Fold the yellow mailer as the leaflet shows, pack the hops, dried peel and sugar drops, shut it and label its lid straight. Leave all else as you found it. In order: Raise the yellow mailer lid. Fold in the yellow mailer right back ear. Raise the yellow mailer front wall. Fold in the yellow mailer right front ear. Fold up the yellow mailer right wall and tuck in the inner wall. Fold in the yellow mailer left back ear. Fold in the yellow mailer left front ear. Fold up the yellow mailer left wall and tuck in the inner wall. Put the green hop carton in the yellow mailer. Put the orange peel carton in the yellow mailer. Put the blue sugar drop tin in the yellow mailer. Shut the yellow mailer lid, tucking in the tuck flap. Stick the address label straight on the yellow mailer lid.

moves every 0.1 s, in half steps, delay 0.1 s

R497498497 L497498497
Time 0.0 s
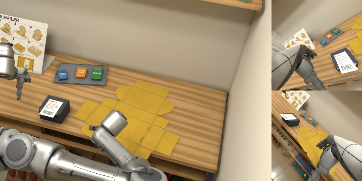C541 R492778491500600500503500600104t509490633i525612635m507613635r489613631e520707384 L385772554500600500497500400103t509510633i525388635m506387635r489387631e299700523

R499498499
R504498501501500499500
R514498505503502497500e500514503
R523502507503504497500e501526499
R532504512504504496500e501532501
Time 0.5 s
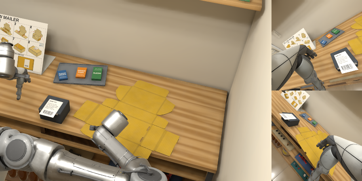C541 R493778492501600500503499600104t509490633i525612635m507613635r489613631e520708384 L384772554500600500497500400103t509510633i525388635m506387635r489387631e299700523

R541506517505504494500e500538503
R547508520505506494500e500550503
R550514523505506494500e499560507
R550520528504506496500e498576511
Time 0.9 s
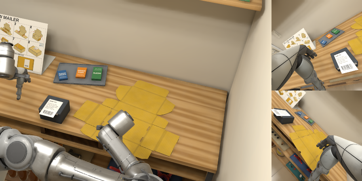C541 R502780496504600503507496600104t509490633i525612635m507613635r489613631e520716384 L385772554500600500497500400103t509510633i525388635m506387635r489387631e299700523

R547524534504506496500e497580521 L499496499
R542534540e495590533
R535540547504502498500e491594543
R523544555503500500500e488596553
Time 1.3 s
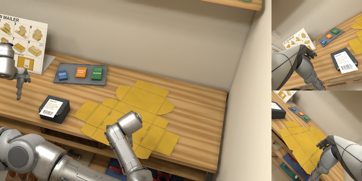C541 R513786503507600505510494599104t509490633i525612635m507613635r489613631e519733388 L385772554500600500497500400103t509510633i525388635m506387635r489387631e299700523

R510550565500496500500e484598569
R493552574499492501500e480596583
R475552585499488501500e475592595
R459548595499484501500e470584607
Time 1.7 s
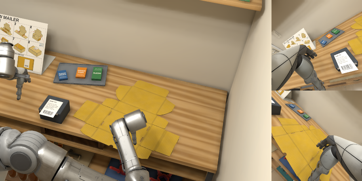C541 R516797517505600505508495600104t509490633i525612635m507613635r489613631e516753401 L385772554500600500497500400103t509510633i525388635m506387635r489387631e299700523

R441542603499480501500e466574617
R426532608497476500500e461562626
R413522610499474499500e455548629
R406512609497472497500e451534630
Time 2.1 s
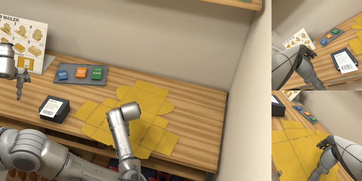C541 R504807539503600503493498600104t509490633i525612635m507613635r489613631e509768425 L385772554500600500497500400103t509510633i525388635m506387635r489387631e299700523

R399502605498470496500e448524628
R396490600500468494500e446512621
R396482590501470493500e447502614
R400476580501472493500e448494604
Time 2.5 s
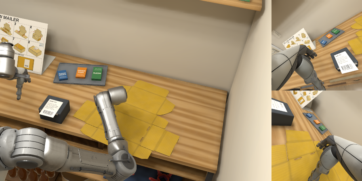C541 R484808562505600501472501596104t509490633i525612635m507613635r489613631e499773452 L385772554500600500497500400103t509510633i525388635m506387635r489387631e299700523

R406474569501474493500e449490594
R417470560501476493500e454484582
R428472548501480493500e460482569
R441474536501484493500e465484555
